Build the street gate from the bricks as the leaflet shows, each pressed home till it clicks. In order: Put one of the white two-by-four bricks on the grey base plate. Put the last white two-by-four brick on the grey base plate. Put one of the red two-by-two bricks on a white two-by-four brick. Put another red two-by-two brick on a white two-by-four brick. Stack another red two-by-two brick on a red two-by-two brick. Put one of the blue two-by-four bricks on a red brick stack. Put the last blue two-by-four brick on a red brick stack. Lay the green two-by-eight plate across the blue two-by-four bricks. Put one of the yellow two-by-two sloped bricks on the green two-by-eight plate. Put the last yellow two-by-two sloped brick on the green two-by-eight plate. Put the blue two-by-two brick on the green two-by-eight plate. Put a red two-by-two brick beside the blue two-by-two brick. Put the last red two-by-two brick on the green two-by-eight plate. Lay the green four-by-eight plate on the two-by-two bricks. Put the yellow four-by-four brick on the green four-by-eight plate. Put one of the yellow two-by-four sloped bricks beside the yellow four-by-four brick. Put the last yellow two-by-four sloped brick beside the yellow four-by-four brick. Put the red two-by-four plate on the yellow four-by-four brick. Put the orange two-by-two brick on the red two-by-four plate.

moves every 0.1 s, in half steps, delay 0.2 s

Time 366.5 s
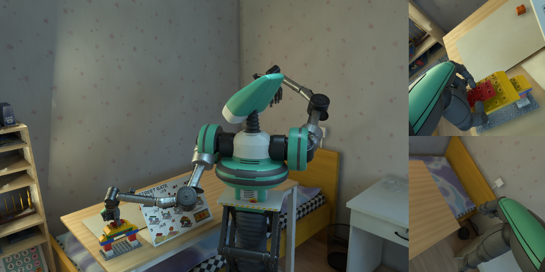C516 R597591730500600500532500595096t515488623i521606624m504606625r487607622l472604602e637581647 L384707602510599503560496420016t517474607i517432608m506456563r490457556l478458551e474666579

L497504500
L497504500
L499508502
L500512500
hold
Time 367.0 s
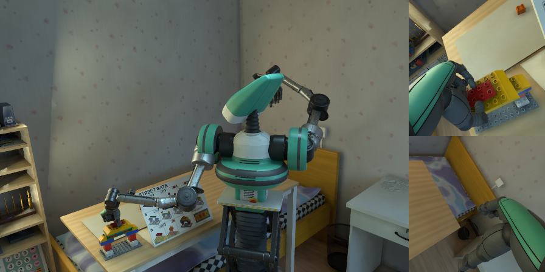C516 R597591730500600500532500595096t515488623i521606624m504606625r487607622l472604602e637581647 L383708602510599503560496420016t517474607i517432608m506456563r490457556l478458551e474666579

hold
L500510500500500497500
hold
hold
L500504500t501496499i501504499
L500500500t500499500i500501500
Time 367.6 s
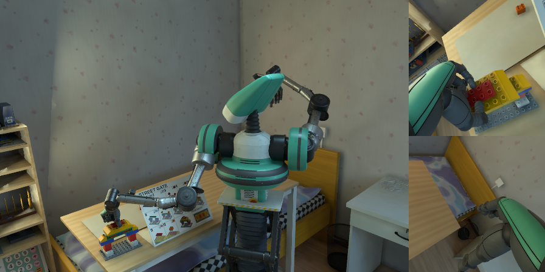C516 R597591730500600500532500595096t515488623i521606624m504606625r487607622l472604602e637581647 L383708602510599503560496420016t517475606i517432607m506456563r490457556l478458551e474666579

Lt500501500i500499500
Lt500502500i500498500
Lt499503500i499497500
Lt499504500i499496500
Li499496500
Li500496500
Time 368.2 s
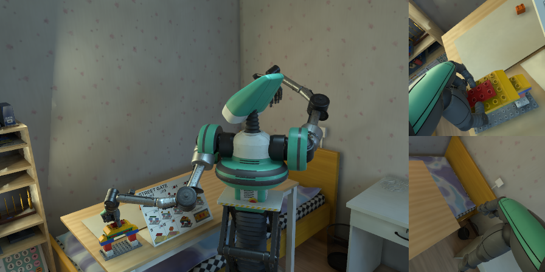C516 R597591730500600500532500595096t515488623i521606624m504606625r487607622l472604602e637581647 L383708602511599503560496420019t517477607i517431607m506456563r490457556l478458551e474666579

hold
L500492500i500498501
L500476500
L500460500m500501502r500501502l500501501
L500448500i500501500m500501506r500502504l500501503e495492496
